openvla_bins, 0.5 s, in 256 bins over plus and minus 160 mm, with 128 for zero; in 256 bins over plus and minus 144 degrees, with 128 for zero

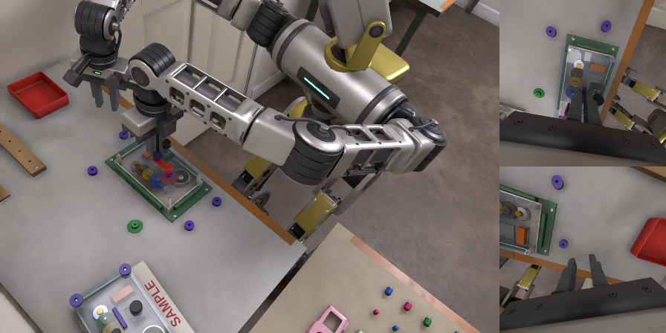R -320 -143 879, -18 59 78, -97 -24 -5, 24. L -195 -39 802, -18 60 78, 63 -54 56, 6. Base. Camera 737, 18 -59 -78

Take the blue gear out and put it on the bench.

164 168 106 131 117 114 57 193 167 98 128 128 128 0 128 128 128
